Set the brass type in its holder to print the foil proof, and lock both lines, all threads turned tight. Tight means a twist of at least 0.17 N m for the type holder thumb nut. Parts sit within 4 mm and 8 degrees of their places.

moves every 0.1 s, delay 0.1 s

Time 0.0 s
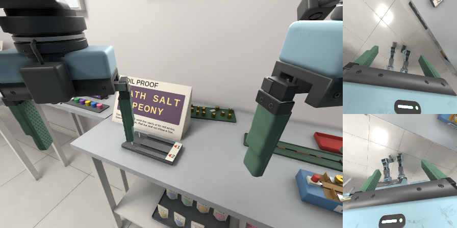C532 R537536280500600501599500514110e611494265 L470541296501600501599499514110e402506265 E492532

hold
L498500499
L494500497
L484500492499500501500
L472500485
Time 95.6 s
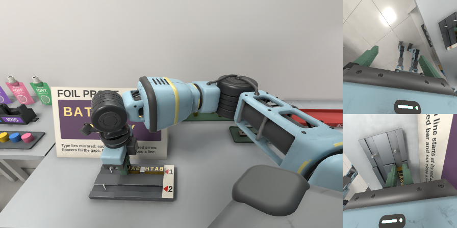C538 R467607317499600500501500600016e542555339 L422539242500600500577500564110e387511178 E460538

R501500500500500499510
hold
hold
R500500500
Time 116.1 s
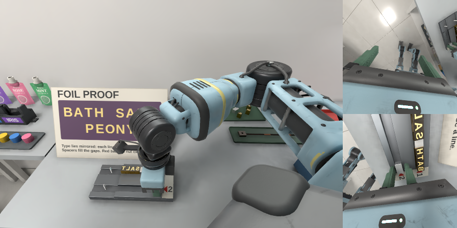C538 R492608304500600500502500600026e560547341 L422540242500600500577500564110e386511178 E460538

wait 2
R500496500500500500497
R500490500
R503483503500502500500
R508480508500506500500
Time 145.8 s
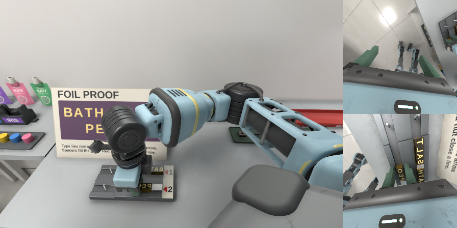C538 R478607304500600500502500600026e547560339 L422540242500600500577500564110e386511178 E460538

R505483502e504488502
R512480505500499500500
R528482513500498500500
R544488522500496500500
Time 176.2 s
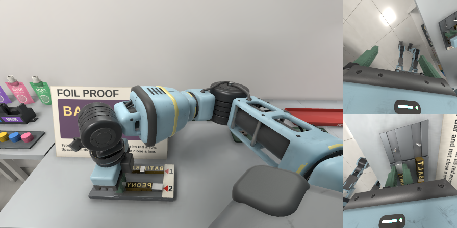C538 R467606304499600500502500600016e537559337 L422539242500600500577500564110e387511178 E460538

R501500501500500500510
hold
R500501500
hold
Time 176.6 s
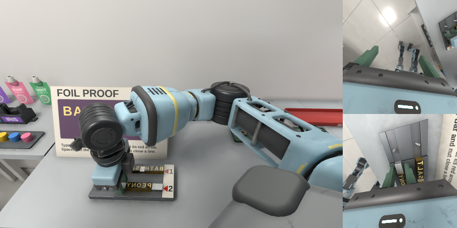C538 R467606304500600500502500600026e537559337 L422539242500600500577500564110e387511178 E460538

hold
hold
R500495500
R501489500
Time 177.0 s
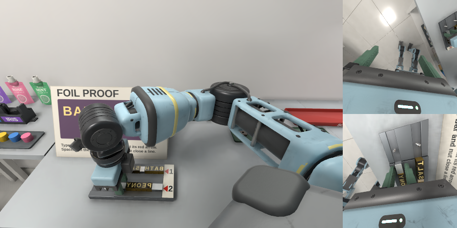C538 R467607304500600500502500600026e537559337 L422539242500600500577500564110e387511178 E460538

R505483502500502500500
R511480505500504500500
R526482513500508500500
R541487520500512500500
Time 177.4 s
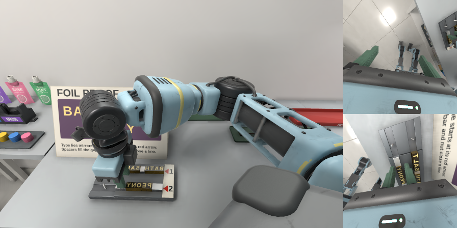C538 R473598307499600500509500600026e543555339 L422539242500600500577499564110e387511178 E460538

R551493526500514500500
R555498528500516499492e563496502
R556500529499517499500e567494497
R555500530500517500500e567494491
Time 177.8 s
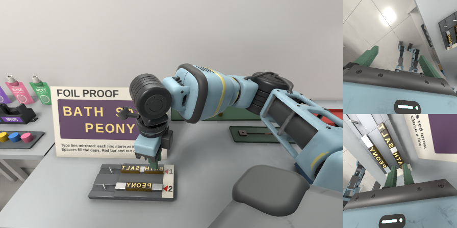C538 R496597319500600500532500595018e570554340 L422539242500600500577500564110e387511178 E460538

R555500532500516500500e565493485
R554500532500516500500
R554501532500517499500
R554500533500517499500
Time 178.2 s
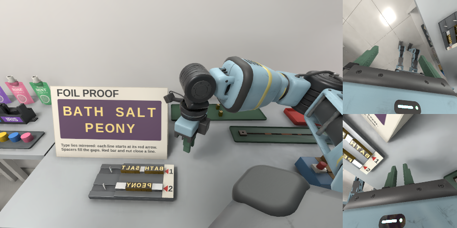C538 R520597333500600500554500584018e597551332 L422539242500600500577500564110e387511178 E460538

R553500535500517500500
R553500535500517500500
R553500535500516500500
R552500536500516500500
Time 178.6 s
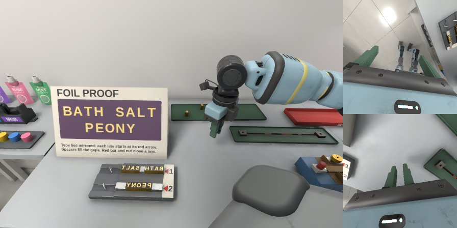C538 R543597348499600499574501567018e615547319 L422539242500600500577500564110e387511178 E460538

R552500537501517499500
R552500537501517499500
R551500538500517500500
R550500538500517500500
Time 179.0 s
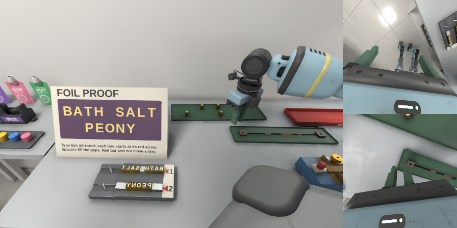C538 R566597365499600499589501546018e622544312 L422539242500600500577500564110e387511178 E460538

R550501539501517500500
R549503540501516499500
R548508540500516499500
R547513540500516500500
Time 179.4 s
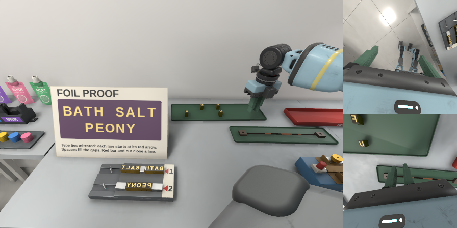C538 R585598380500600499597501526018e623544311 L422539242500600500577500564110e387511178 E460538

R544517539501515500500
R538518534501514499500
R524514523501509499500
R512510513501504499500
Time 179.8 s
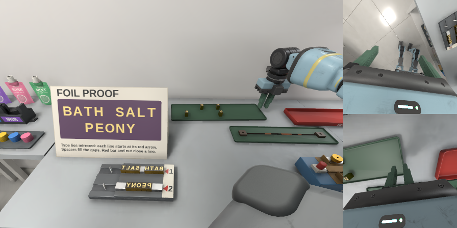C538 R603605395499600499600501504018e616547318 L422539242500600500577500564110e387511178 E460538

hold
R500502502
R499501501500500500500
hold
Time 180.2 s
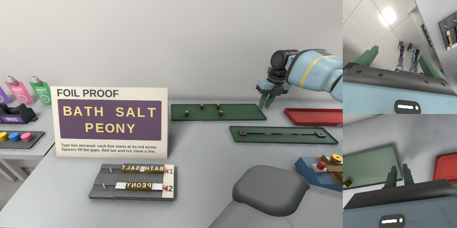C538 R605606397500600500600500502018e614549320 L422539242500600500577500564110e387511178 E460538

R499500500
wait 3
R499499500
hold
hold
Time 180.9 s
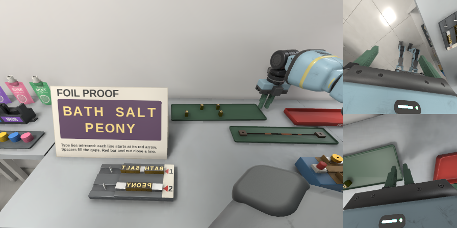C538 R604606397500600500600500502018e614549320 L422539242500600500577500564110e387511178 E460538

hold
R499506501
R499511500
R499513500
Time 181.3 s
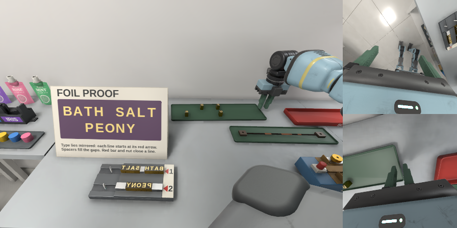C538 R604608397500600500600500502018e614549321 L422539242500600500577500564110e387511178 E460538

R500512500
R500508500
R500504500
R500502500
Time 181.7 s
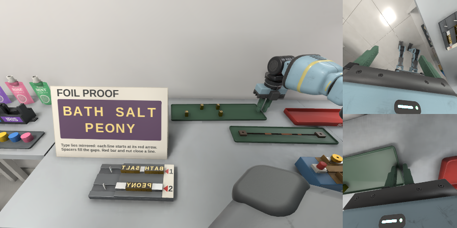C538 R604612397499600500600501502018e613550321 L422539242500600500577500564110e387511178 E460538

hold
R500501500500500500482
hold
hold
R500501500
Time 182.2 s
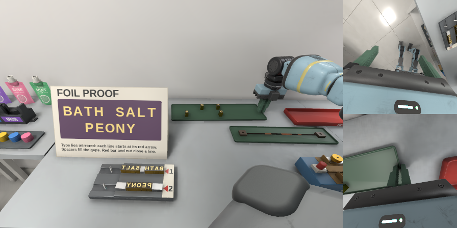C538 R604612397500600500600500502003e613550321 L422539242500600500577500564110e387511178 E460538

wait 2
R499501500
R497501501
R492501501
R486501502
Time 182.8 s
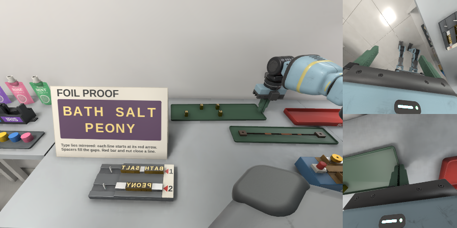C538 R603612397500600500600500502003e613550321 L422539242500600500577500564110e387511178 E460538

R480501503500499500500
R475501504500498500500
R471501504500497500500
R470501504
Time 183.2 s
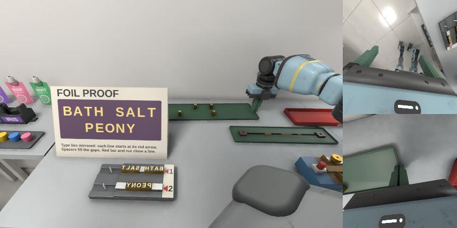C538 R595612399500600500600500503003e611551323 L422539242500600500577500564110e387511178 E460538

R470501504500497501500
R470501504500497501500
R470501505500497501500
R470501505500497500500
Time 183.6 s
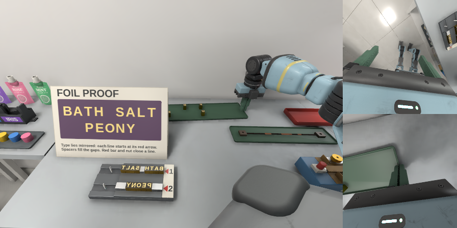C538 R582612400500600500600500507003e606553326 L422539242500600500577500564110e387511178 E460538

R470501504500497500500
R470501504500497501500
R470501504500497501500
R470501504500497500500
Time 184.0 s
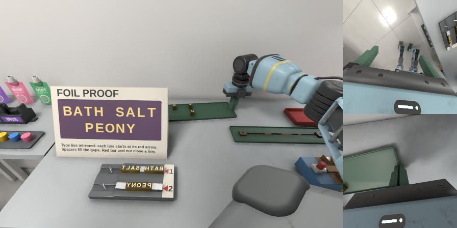C538 R569612402500600500599500511003e598556331 L422539242500600500577500564110e387511178 E460538

R470501504500496500500
R470501504500496500500
R471501504500496501500e482500508
R473500504500497501500
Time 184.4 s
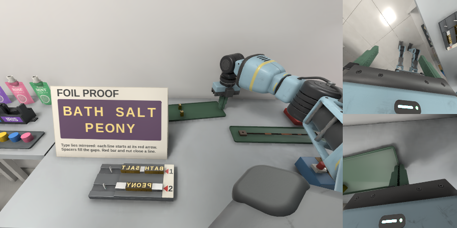C538 R558612404500600500599500516003e592557333 L422539242500600500577500564110e387511178 E460538

R478500503500497500500
R483500502
R489500501500498501500
R495500501
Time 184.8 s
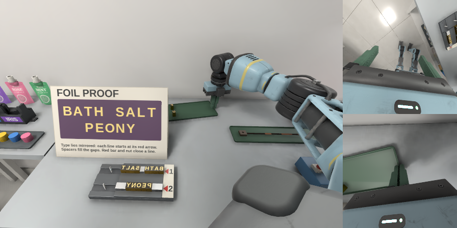C538 R549612405500600500598500519003e585557336 L422539242500600500577500564110e387511178 E460538

hold
hold
hold
R500500500500500500524
hold
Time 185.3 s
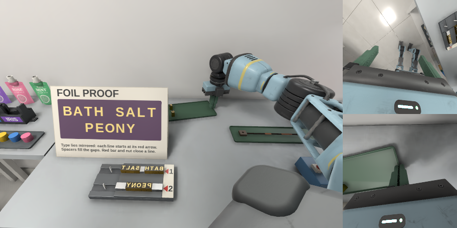C538 R549612405500600500598500519003e585557336 L422539242500600500577500564110e387511178 E460538

hold
hold
R500498499
R499495498
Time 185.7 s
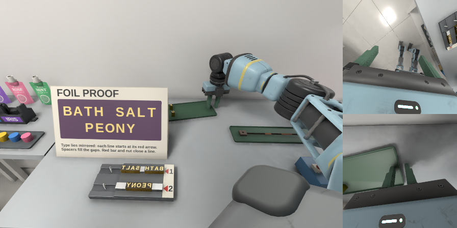C538 R549612405500600500598500519027e585557336 L422539242500600500577500564110e387511178 E460538

R498484496
R498470492
R497458488
R496452486
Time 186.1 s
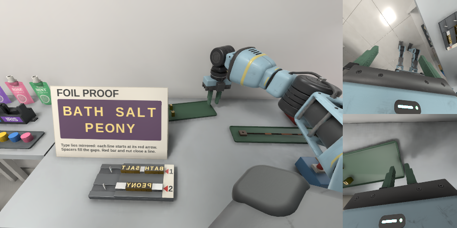C538 R548600401500600501598500519027e588553335 L422539242500600500577500564110e387511178 E460538

R495449485
R496449485499500500500e502483500
R496452486e499483501
R496456487e497486501
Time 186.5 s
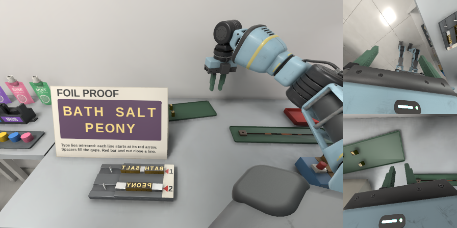C538 R546580396500600500598500519027e590548335 L422539242500600500577500564110e387511178 E460538

R496466490e497488501
R498480494
R499491497
hold
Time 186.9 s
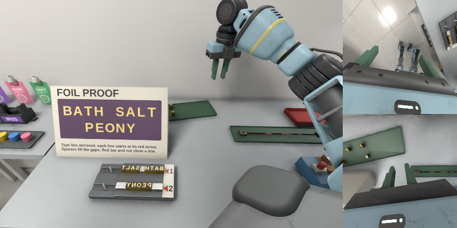C538 R545567392500600500598500519027e589543335 L422538242500600500577500564110e387511178 E460538

hold
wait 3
R500501500
hold
hold
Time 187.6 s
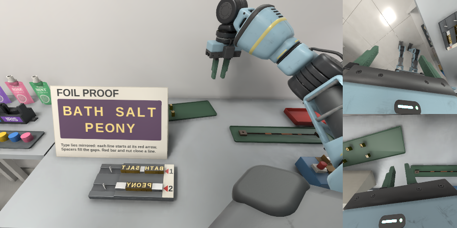C538 R545567392500600500598500519027e589543335 L422538242500600500577500564110e387511178 E460538

hold
R500500496
R499501489
R497501475
R495501462
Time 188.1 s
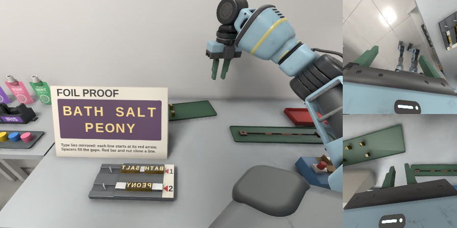C538 R545568390500600500598500519027e590543335 L422538242500600500577500564110e387511178 E460538

R494501452
R493502447
R492502445
R492502445498500501500
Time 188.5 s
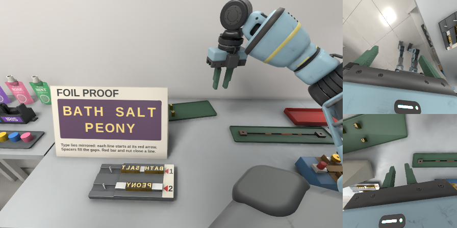C538 R542568368500600501598499519027e603545328 L422538242500600500577500564110e387511178 E460538

R493502445
R493502445
R493502449
R494501455
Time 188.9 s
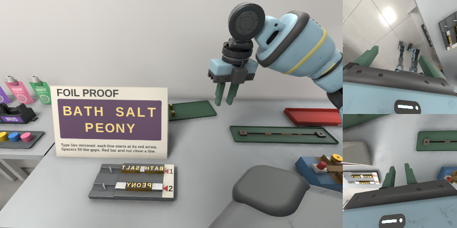C538 R539570344499600501598500519027e609545324 L422538242500600500577500564110e387511178 E460538

R496501469
R498500484
R499500494
hold
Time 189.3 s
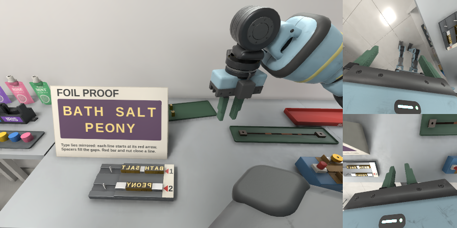C538 R538570333499600501598500519027e610544324 L422538242500600500577500564110e387511178 E460538

hold
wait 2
B500501499
B500503497
B500505495
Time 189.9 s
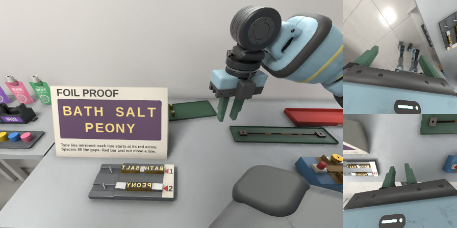C538 R538570333499600500598501519027e609544324 L422538242500600500577500564110e387511178 E460538

B500506494
B500507492
B500509490
B500510489
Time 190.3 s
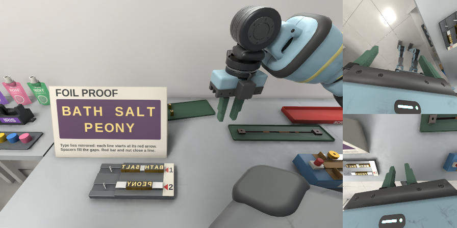C538 R538570333499600500598501519027e610544324 L422538242500600500577500564110e387511178 E460538

B500512488
B500513487
B500514485
B500516483
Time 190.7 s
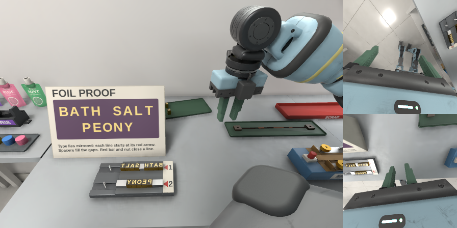C538 R538570333499600500598501519027e609544324 L422538242500600500577500564110e387511178 E460538

B500518481
B500519480
B500520479
B500521478
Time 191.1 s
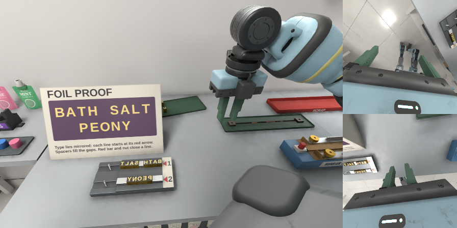C538 R538570333499600500598501519027e610544324 L422538242500600500577500564110e387511178 E460538

B500522477
B500523475
B501525474
B501526473
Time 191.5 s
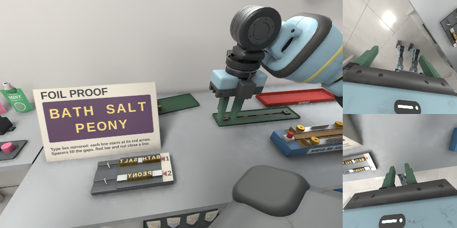C538 R538570333499600500598501519027e610544322 L422538242500600500577500564110e385511179 E460538

R499500500 B500528471
B500529470
B501529469
B501530468
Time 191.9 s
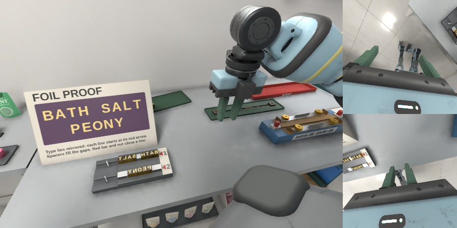C538 R538570333499600500598501519027e610545322 L422538242500600500577500564110e385511179 E460538

B501531467
B501532466
B501533465
B500534464
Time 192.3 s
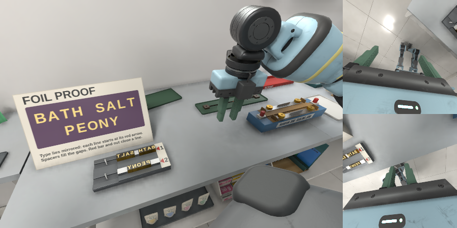C538 R538570333499600500598501519027e610544322 L422538242500600500577500564110e385511179 E460538

B500535463
B501536462
R500500500500500499500 B501537461
B501537461
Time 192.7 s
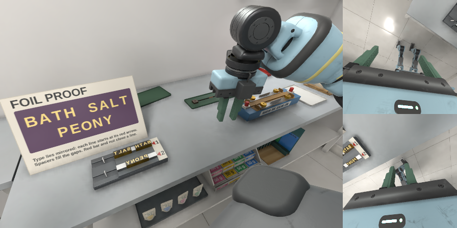C538 R538570333499600500598501519027e609545324 L422538242500600500577500564110e386511178 E460538

B501538461
B501538460
B501539459
B502539458
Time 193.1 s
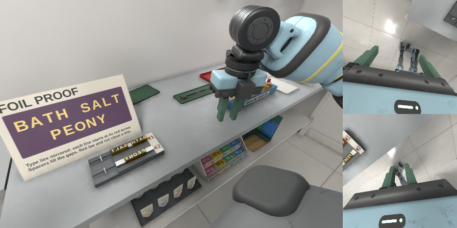C538 R538570333500600500598500519027e609545324 L422538242500600500577500564110e387511178 E460538

B502539459
B501540458
B501540458
B501540457
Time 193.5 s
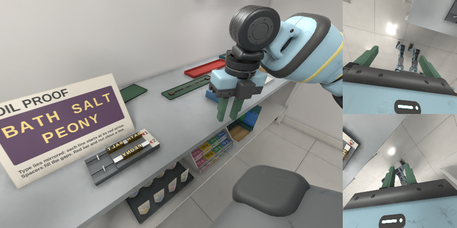C538 R538570333500600500598500519027e609544321 L422538242500600500577500564110e385511179 E460538

B501541457
B501541457
B501541457
B501541457
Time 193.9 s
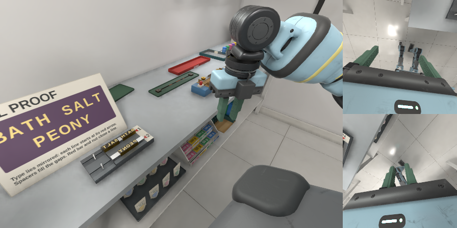C538 R538570333500600500598500519027e609545324 L422538242500600500577500564110e387511178 E460538

B501541457
B502541457
B502541457
B501541457
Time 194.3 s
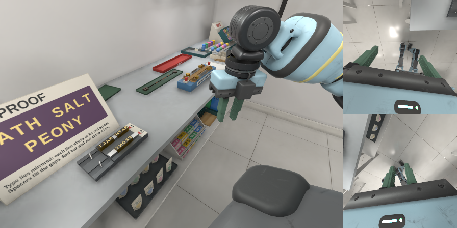C538 R538570333500600500598500519027e609545321 L422538242500600500577500564110e384511179 E460538

B501540457
B501540458
B501539459
B501539459
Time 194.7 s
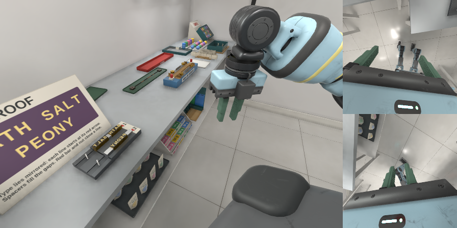C538 R538570333500600500598500519027e609545324 L422538242500600500577500564110e387511179 E460538

B501539459
B501539459
B501538460
B501537461
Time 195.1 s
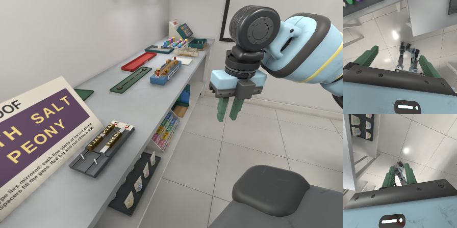C538 R538570333500600500598500519027e609545322 L422538242500600500577500564110e385511179 E460538

B501536462
B501536462
B501535463
B501534464
